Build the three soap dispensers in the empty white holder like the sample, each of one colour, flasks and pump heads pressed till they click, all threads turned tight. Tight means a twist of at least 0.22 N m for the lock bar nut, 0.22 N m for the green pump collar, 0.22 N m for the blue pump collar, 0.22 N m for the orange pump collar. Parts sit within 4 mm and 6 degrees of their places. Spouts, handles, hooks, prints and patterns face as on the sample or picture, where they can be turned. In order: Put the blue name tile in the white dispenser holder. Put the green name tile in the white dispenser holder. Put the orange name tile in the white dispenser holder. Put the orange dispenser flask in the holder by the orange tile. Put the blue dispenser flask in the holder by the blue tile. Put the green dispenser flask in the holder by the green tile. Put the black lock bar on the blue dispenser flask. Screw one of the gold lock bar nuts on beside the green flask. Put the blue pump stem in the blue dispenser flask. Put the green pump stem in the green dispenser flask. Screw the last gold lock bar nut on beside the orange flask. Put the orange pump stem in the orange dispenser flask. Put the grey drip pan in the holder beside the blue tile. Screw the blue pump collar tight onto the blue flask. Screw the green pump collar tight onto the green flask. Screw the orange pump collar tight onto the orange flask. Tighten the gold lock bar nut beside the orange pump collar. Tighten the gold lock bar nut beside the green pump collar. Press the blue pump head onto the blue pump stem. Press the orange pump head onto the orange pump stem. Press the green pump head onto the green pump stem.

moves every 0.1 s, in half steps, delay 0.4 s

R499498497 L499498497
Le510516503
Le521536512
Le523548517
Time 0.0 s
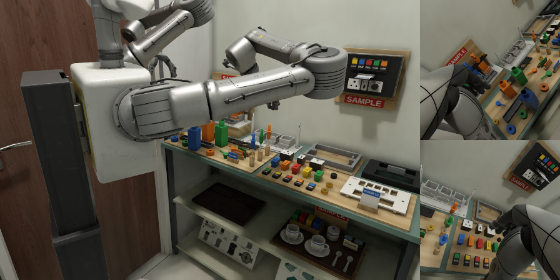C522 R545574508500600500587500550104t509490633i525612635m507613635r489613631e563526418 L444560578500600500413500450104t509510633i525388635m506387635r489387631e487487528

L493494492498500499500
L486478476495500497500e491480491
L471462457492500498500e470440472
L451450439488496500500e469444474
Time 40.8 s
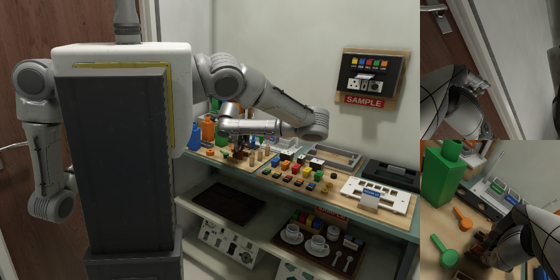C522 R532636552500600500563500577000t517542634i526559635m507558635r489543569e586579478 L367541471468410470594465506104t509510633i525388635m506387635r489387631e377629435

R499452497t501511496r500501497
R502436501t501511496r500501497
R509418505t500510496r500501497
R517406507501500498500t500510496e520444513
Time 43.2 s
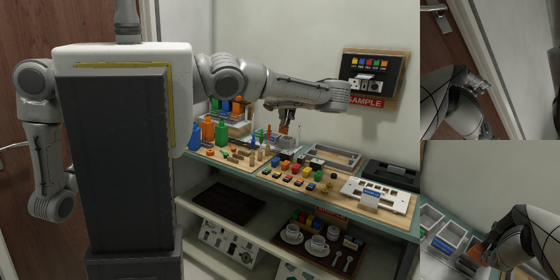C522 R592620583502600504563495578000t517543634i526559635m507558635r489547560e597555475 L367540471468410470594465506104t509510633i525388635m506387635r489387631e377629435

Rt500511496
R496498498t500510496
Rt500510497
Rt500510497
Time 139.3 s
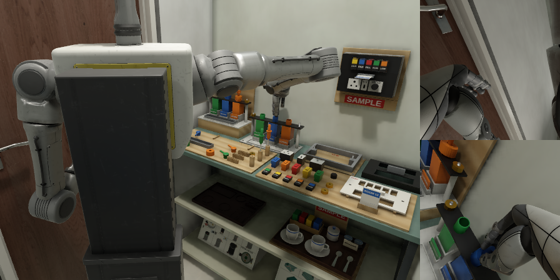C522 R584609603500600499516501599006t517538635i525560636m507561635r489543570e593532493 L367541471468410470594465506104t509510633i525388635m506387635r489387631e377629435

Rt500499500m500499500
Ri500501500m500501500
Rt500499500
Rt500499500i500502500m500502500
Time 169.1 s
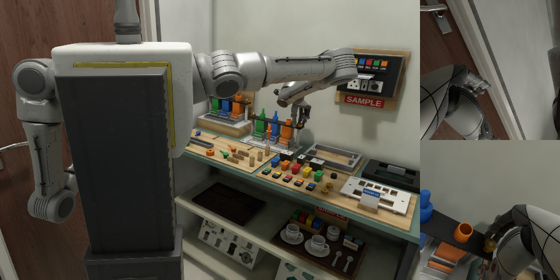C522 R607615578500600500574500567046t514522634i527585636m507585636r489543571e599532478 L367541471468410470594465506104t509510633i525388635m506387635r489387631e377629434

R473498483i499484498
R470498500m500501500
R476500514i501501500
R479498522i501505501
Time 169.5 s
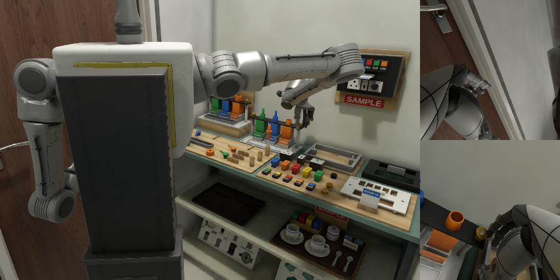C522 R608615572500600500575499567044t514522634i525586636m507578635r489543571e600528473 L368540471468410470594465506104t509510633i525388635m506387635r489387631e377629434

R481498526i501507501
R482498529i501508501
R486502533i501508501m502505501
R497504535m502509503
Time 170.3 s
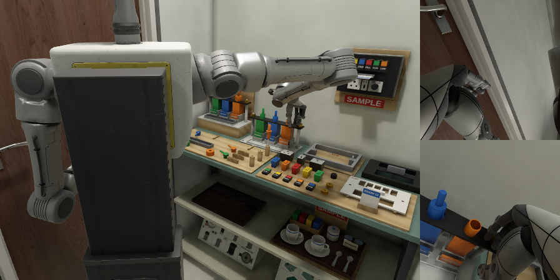C522 R600614578500600501575499567038t514522634i526581635m506571632r489543571e599532478 L367541470468410470593465506104t509510633i525388635m506387635r489387631e377629435

R532496488m499500500
R535494487m499496499
R522494494m499493498
R508496498
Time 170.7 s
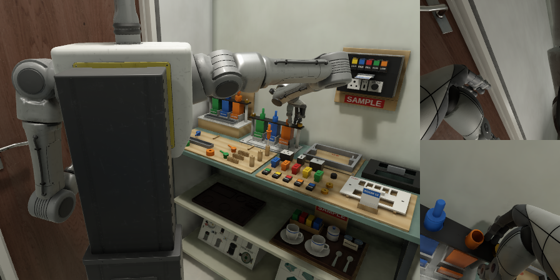C522 R603615583500600500574500567044t514522634i526580635m508585637r489543571e598535482 L367541471468410470594465506104t509510633i525388635m506387635r489387631e377629435

hold
Rm500499500
R496496495
R484496487
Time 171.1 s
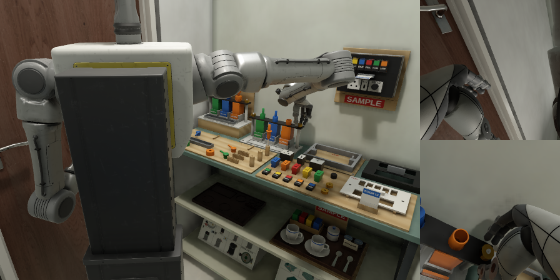C522 R610615582500600500574500567042t514522634i526580635m507582636r489543571e598534480 L367541471468410470594465506104t509510633i525388635m506387635r489387631e377629434

R475496479
R487498474
R504498472
R508498468i499495499m500495499
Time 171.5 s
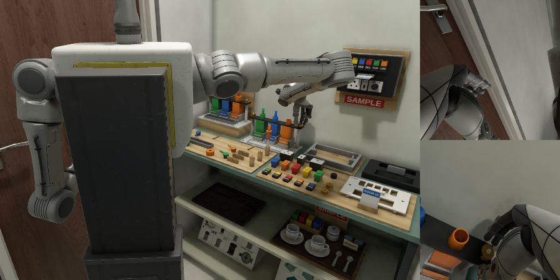C522 R609615581500600500574500567042t514522634i526580635m507580635r489543571e598534480 L367541471468410470594465506104t509510633i525388635m506387635r489387631e377629435

R503498465i498491499m500496499
R492498464i497487499m500499500
R482500467i497484499
R472498480i498482498
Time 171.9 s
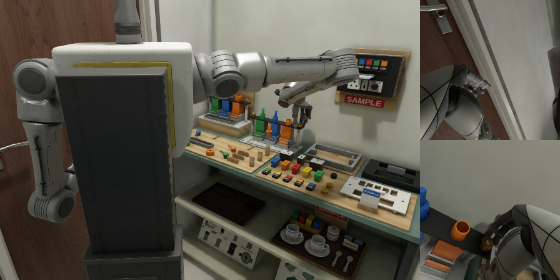C522 R608615577500600501574499567046t514522634i528588636m507581635r489543571e599532476 L367541471468410470594465506104t509510633i525388635m506387635r489387631e377629434

R469496499i500487498
R474498513i501499500
R480500523i501506501
R483498527e492512527
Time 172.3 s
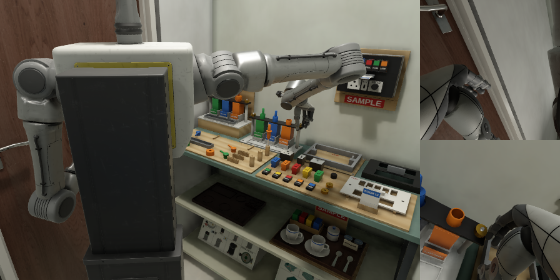C522 R607615570500600501575499567041t514522634i524579635m507579635r489543571e601528472 L368540470468410470594465506104t509510633i525388635m506387635r489387631e377629434

R480498528i501506501e494514528
R487500532i501506501m501505501
R497504535i500503501m502509503
R508506532i500501500m502511503
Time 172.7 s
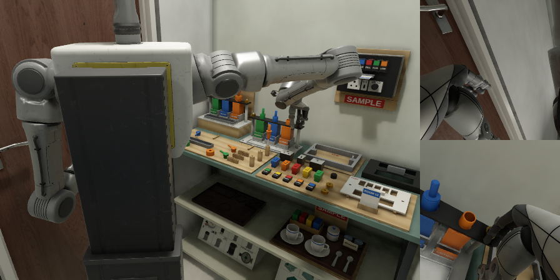C522 R602615574500600500575500567037t514522634i525574634m506576634r489543571e600530474 L367541471468410470594465506104t509510633i525388635m506387635r489387631e377629435

R516504525i500499500m502515505
R525504509m501517505
R528502495m500514503
R520496481m499503500
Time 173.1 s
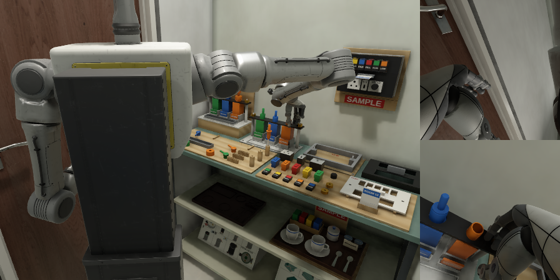C522 R600614580500600500574500567037t514522634i526581636m506569632r489543571e598533479 L367541471468410470593465506104t509510633i525388635m506387635r489387631e377629435

R514494471m499497499
R512496470m499493499
R514498471m500493499
R514498467m500493499
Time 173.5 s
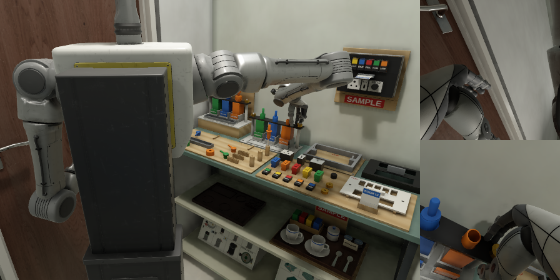C522 R605615582500600500574500567045t514522634i526580635m508588637r489543571e598534480 L368540471468410470594465506104t509510633i525388635m506387635r489387631e377629435

R507498463i497493499m500494499
R493498462i497489499m500499500
R480498466i497486498
R479498472i499487498
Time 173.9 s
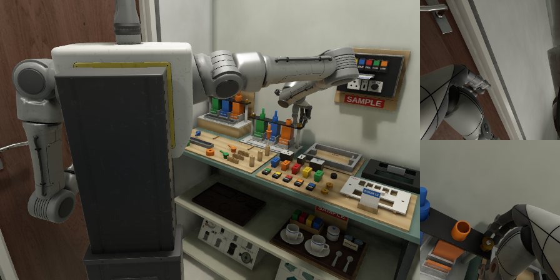C522 R608615577500600501574500567046t514522634i528587636m507581636r489543571e599532477 L367541471468410470594465506104t509510633i525388635m506387635r489387631e377629435

R490498481i500495499
R513498498i501502501
R531498515i501505501
R532498529
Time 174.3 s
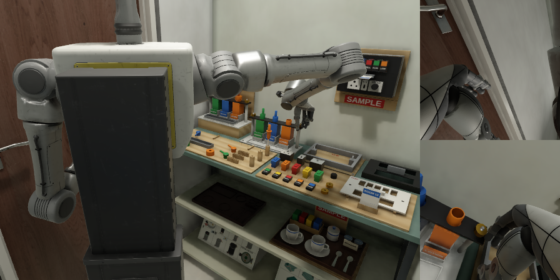C522 R607615569500600501574499567039t514522634i524576634m507579635r489543571e601527471 L367540470468410470594465506104t509510633i525388635m506387635r489387631e377629435

R524498536
R501496539
R481496535
R468494521
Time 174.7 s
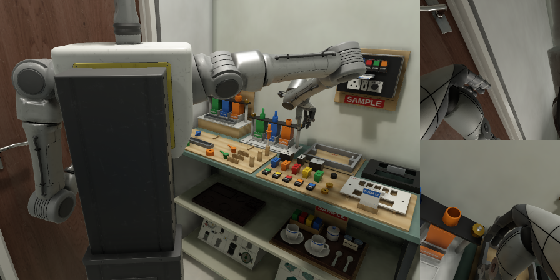C522 R611615571500600500574500567040t514522634i525578635m507579635r489543571e601528471 L367541471468410470594465506104t509510633i525388635m506387635r489387631e377629435

R464496503
R483496486
R503498474i500498500
R509498466m500497499
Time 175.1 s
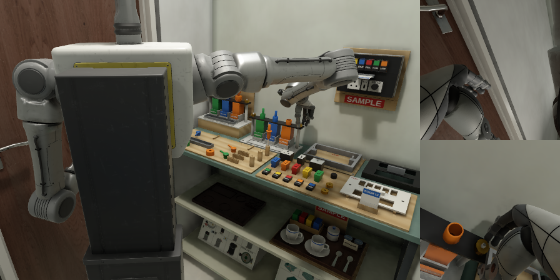C522 R610615579500600500574500567041t514522634i525579635m507579636r489543571e599533477 L367541471468410470594465506104t509510633i525388635m506387635r489387631e377629435

R504498463i499492500
R492498464i498489499e502478488
R483498465i499486499e502480488
R480498471i499484498
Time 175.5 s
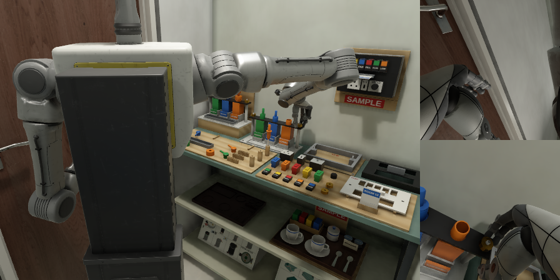C522 R608615577500600500574500567045t514522634i527587636m507580636r489543571e599532476 L367541471468410470594465506104t509510633i525388635m506387635r489387631e377629435

R487498477i500492499
R512498495i500502500
R531498515i501505501
R532498529i501505501
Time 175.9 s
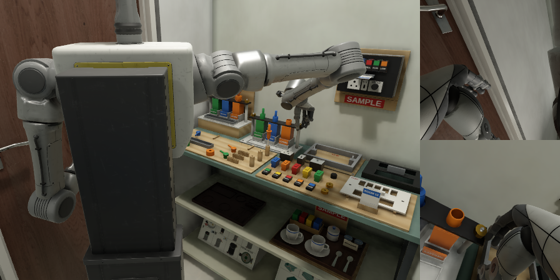C522 R607615570500600500574499567040t514522634i525578635m507579635r489543571e600527472 L367541470468410470594465506104t509510633i525388635m506387635r489387631e377629434

R524498536
R501498539
R484494537i500501500
R482494529
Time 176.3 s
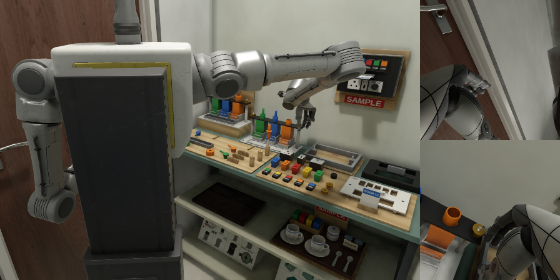C522 R611615571500600500574500567040t514522634i525578635m507579635r489543571e601527472 L367541471468410470594465506104t509510633i525388635m506387635r489387631e377629435

R485494519
R493496508
hold
hold
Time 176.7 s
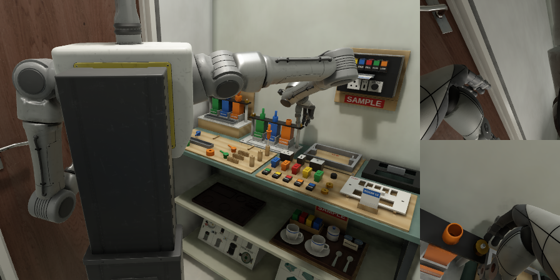C522 R610615580500600500574500567041t514522634i526580636m507579635r489543571e599533479 L367541471468410470594465506104t509510633i525388635m506387635r489387631e377629435

hold
R496482498t500501500i500498500m500499500
R493466496t501504500i500495500m500495500
R481456489500498500500t501508500i500495500
R463454480500496500500t501504500i500495500m500495500
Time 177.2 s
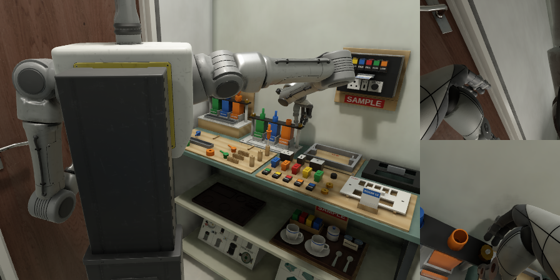C522 R610615582500600500574500567041t514522634i526580636m507579635r489543571e598534480 L367541471468410470594465506104t509510633i525388635m506387635r489387631e377629435

R442460468500494500500t500503500i500494500m500495500
R425468459500492500500t500502500m500495500
R415476455499490502500t500503500
R410480455497490501500t500501500m499500500
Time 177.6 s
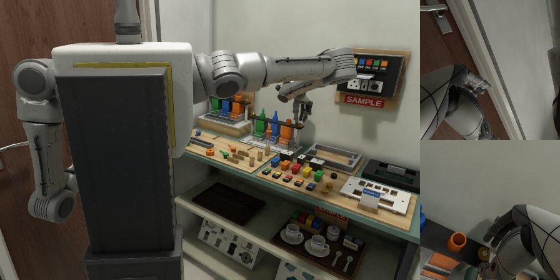C522 R608609581500600500574500567034t515526634i526576636m507575635r489543571e599531478 L367541471468410470594465506104t509510633i525388635m506387635r489387631e377629435

R410482455497492501500t500503499i499497499m500498499
R410484455499492502500t500500501i499500500m500500501
R417490456499492502500t500501500i500499500m500499500e500486496
R424498460499492502500t500505499i500498499m500498499r500500499
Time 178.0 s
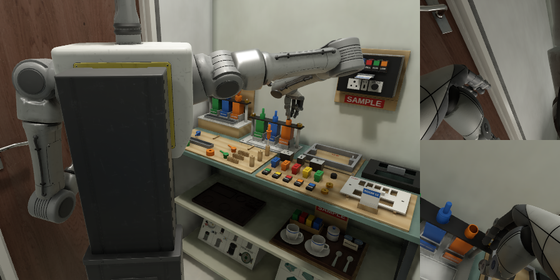C522 R593602573500600501570499571024t515529634i526570636m507570635r489543571e600523472 L367541471468410470594465506104t509510633i525388635m506387635r489387631e377629435

R447510471t500501500i501501500m500500499r500500501
R468518483497496501500m500501500
R485512494i500502501
Rm500501501
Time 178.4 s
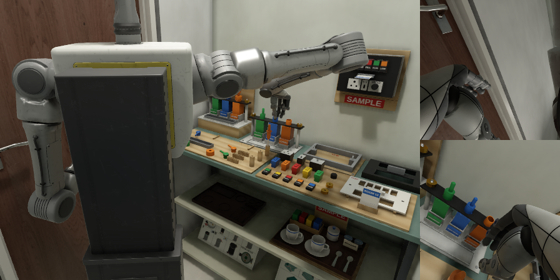C522 R573599563501600500565499576022t515531634i525569635m507569635r489543571e600520470 L367540471468410470594465506104t509510633i525388635m506387635r489387631e377628434

hold
hold
hold
R499498497
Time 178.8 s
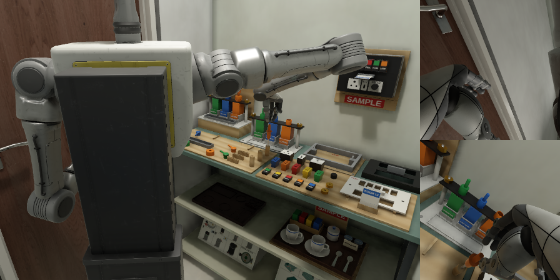C522 R568602560500600500563500578022t515532634i526570635m507569635r489543572e600522471 L367541471468410470594465506104t509510633i525388635m506387635r489387631e377628434

hold
R500498496
hold
hold
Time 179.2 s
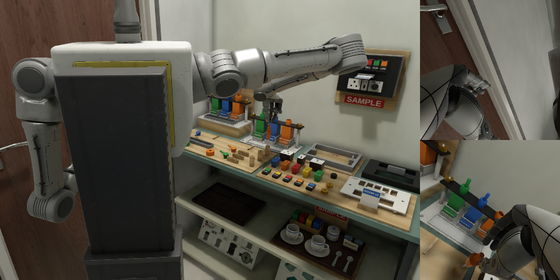C522 R568602560500600499563500578022t515531634i525570636m507570635r489543572e600522471 L367541471468410470594465506104t509510633i525388635m506387635r489387631e377628434

hold
R498512499503500499500
R497524501
R497530501
R498530499t500502500i500498500m500498500
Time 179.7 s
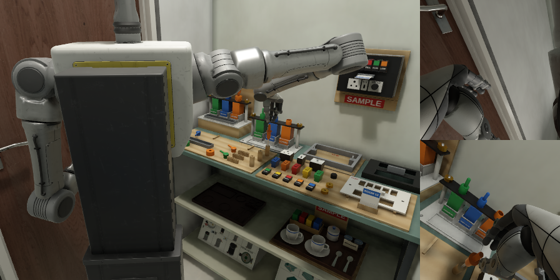C522 R568602560500600499563500578022t515531634i525570636m507570635r489543572e600521471 L367541471468410470594465506104t509510633i525388635m506387635r489387631e377628434

R499528497t501505500i500495500m500495500
R497524496i500494500m500495500
R496514498t501505500i500494500m500495500
Rt501504500m500496500
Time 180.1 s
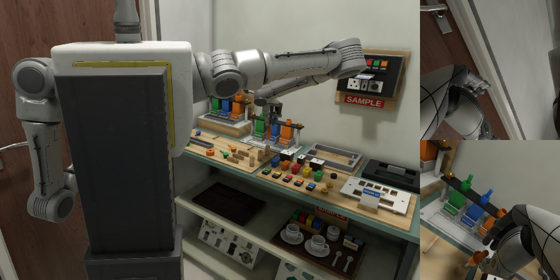C522 R568609560500600500563500578021t515532634i525569636m507570635r489543572e600526472 L367541471468410470594465506104t509510633i525388635m506387635r489387631e377628434

Rt500503499i500498499m500498499r500500499
Rt500500501i500499500m500498500
Rt500501500i500499500
Rt500505499i500497499m500497499r500500499
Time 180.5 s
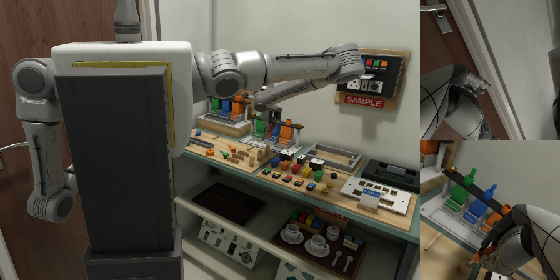C522 R568612560500600500563500578010t516537634i525563636m507564636r489543572e600529472 L367541471468410470594465506104t509510633i525388635m506387635r489387631e377628434

Rt501508497i499496498m500496498r500500497
R498496499t500505498i500496499m500497499
Rt500505498m500497499r500500497
Rr500500497
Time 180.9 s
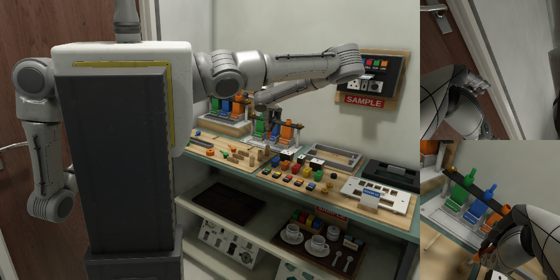C522 R568612560500600501563499578007t517538635i525561636m507562636r489543571e600529472 L367541471468410470594465506104t509510633i525388635m506387635r489387631e377628434

Rt500506499i499497499r500500497
Rt500506499r500500497
Rt500506499r500501497
Rt500504498i499498499
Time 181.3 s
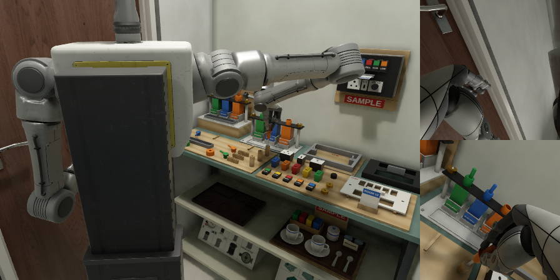C522 R568612560500600500563499578004t517540634i526560635m507561635r489543567e600529472 L367541471468410470594465506104t509510633i525388635m506387635r489387631e377628434

R497488496t500503499m500499500r500502499
R497470496t500502499i500499500r500501501
R498456499r500500502
R496448498t500504499i500498500m500498499
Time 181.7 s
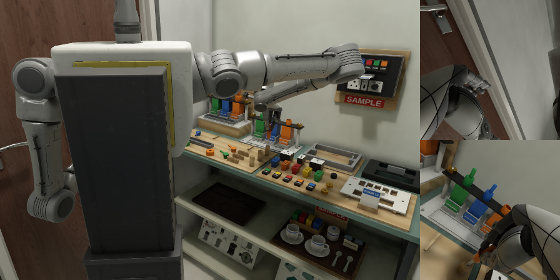C522 R568612560500600501563499578004t517540634i526560635m507561635r489544563e600529472 L367541471468410470594465506104t509510633i525388635m506387635r489387631e377628434

R499442497t500503499
R502438501t500502499i499499499m500499499r500500501
R516436516t500501500r500500502
R535434535
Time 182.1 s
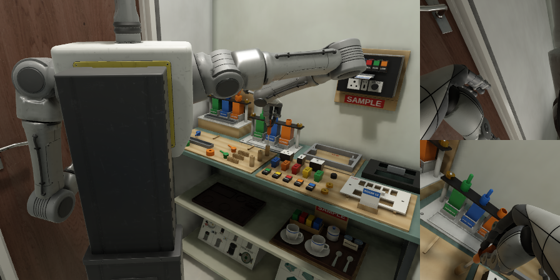C522 R568604560500600501563499578005t517539634i526560635m507561635r489545565e601524471 L367541471468410470594465506104t509510633i525388635m506387635r489387631e377628434

R553434552t500504499i500498500
R564440562t500507498m500498499r500500499
R569444565t500507498i500497499r500501498
R567446564t500505499r500501497
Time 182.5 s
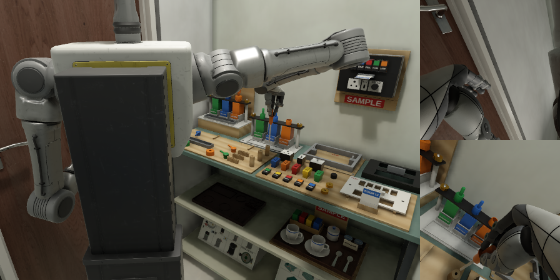C522 R571593563500600501563499578005t517539634i525560635m507561635r489544566e600518469 L367541471468410470594465506104t509510633i525388635m506387635r489387631e377628434

R567448564t500503499i499498499m500498500e491508536
R564456562t500502500i499499500m500499500r500499500
R552470551504500497500r500499502
R533496532t500501500i500499500
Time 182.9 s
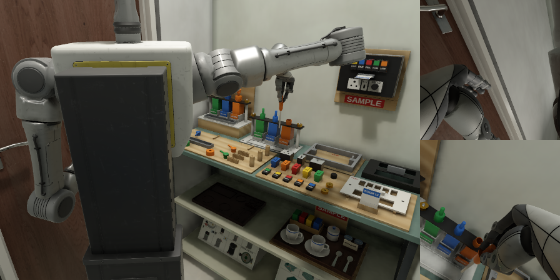C522 R584581577500600500563500578004t517540634i526560635m507561635r489545565e599516472 L367541471468410470594465506104t509510633i525388635m506387635r489387631e377628434

R517508514r500500502
Rr500500502
hold
Rr500499502
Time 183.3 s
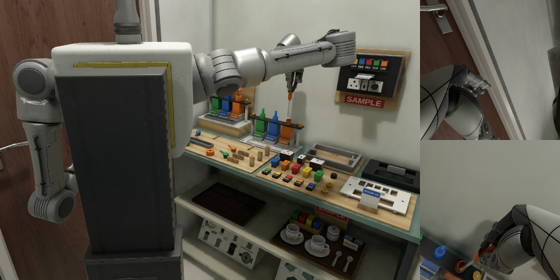C522 R597574590500600501563500578005t517539635i525560636m507561635r489544565e597519480 L367541471468410470594465506104t509510633i525388635m506387635r489387631e377629434

hold
Rt500501500
R498500499r500500501
R499506497
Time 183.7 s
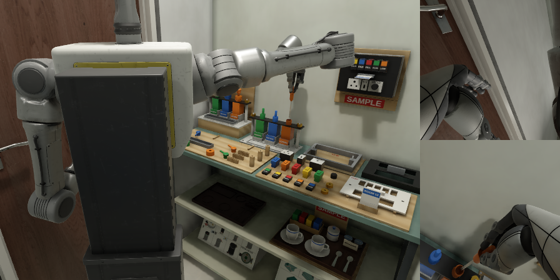C522 R598575591500600501563499578005t517539635i526560636m507561635r489544567e597520481 L367541471468410470594465506104t509510633i525388635m506387635r489387631e377629434

R497518496t500501499
R497536496
R499552497
R498562499
R496566498
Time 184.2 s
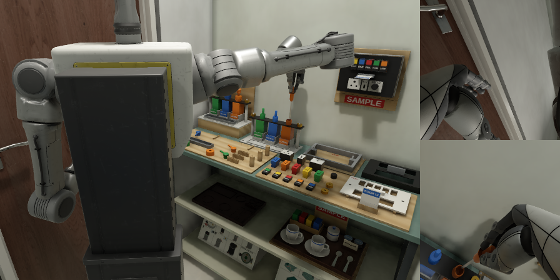C522 R599576591500600501563499578005t517539635i526560636m507561635r489544569e597521481 L367541471468410470594465506104t509510633i525388635m506387635r489387631e377629434

R497564496
R497558496
R499546497502500501500
R499536497
